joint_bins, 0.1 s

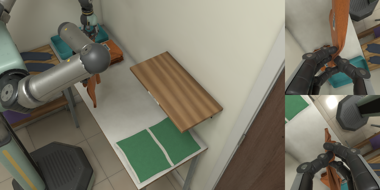R joints 126 29 -105 134 -69 24 46, 366 -91 1113, -1 1 -100, -86 51 1, 0, tips 0 -7 143, 23 -9 140, 0 10 149, -23 -4 144. L joints 124 33 -119 102 -74 26 125, 534 187 1110, -1 -2 -100, -86 52 0, 2, tips 0 11 144, 23 1 145, 0 -8 149, -23 13 140. Torso joints 799. Base. Camera 120 -1015 2130, 33 53 -78, 85 -52 1

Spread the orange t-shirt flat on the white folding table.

128 131 127 129 128 129 122 0 128 128 128 128 128 128 128 128 128 128 128 128 133 127 122 133 134 131 134 0 128 128 128 128 128 128 128 128 128 128 128 128 128 128 128 128
